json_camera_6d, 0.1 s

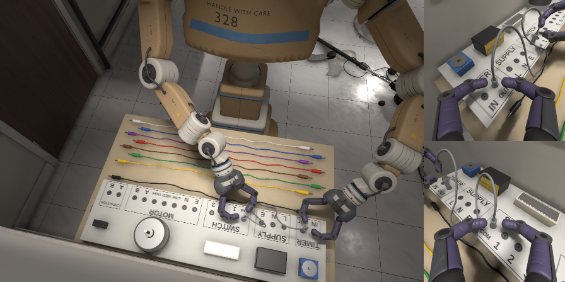R 95 223 793, 40 90 17, -88 43 -21, 23, tips 0 -20 130, 0 20 131. L 278 253 769, -66 67 35, -52 -74 43, 22, tips 0 20 129, 0 -18 130. Base. Camera 890, -4 -45 -89
{"right": {"position": [0.095, 0.223, 0.793], "rotation": [0.257, 0.065, -0.964, -0.881, 0.426, -0.206], "gripper": 0.023, "thumb": [0.000, -0.020, 0.130], "index": [0.000, 0.020, 0.131]}, "left": {"position": [0.278, 0.253, 0.769], "rotation": [-0.545, -0.105, -0.832, -0.519, -0.737, 0.433], "gripper": 0.022, "thumb": [0.000, 0.020, 0.129], "index": [0.000, -0.018, 0.130]}, "base": [0.000, 0.000, 0.000]}

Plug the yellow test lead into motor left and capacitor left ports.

{"right": {"position": [0.087, 0.196, 0.770], "rotation": [0.262, 0.067, -0.963, -0.878, 0.431, -0.209], "gripper": 0.021, "thumb": [0.000, -0.020, 0.131], "index": [0.000, 0.020, 0.131]}, "left": {"position": [0.289, 0.231, 0.743], "rotation": [-0.550, -0.106, -0.828, -0.513, -0.739, 0.436], "gripper": 0.022, "thumb": [0.000, 0.020, 0.129], "index": [0.000, -0.018, 0.130]}, "base": [0.000, 0.000, 0.000]}
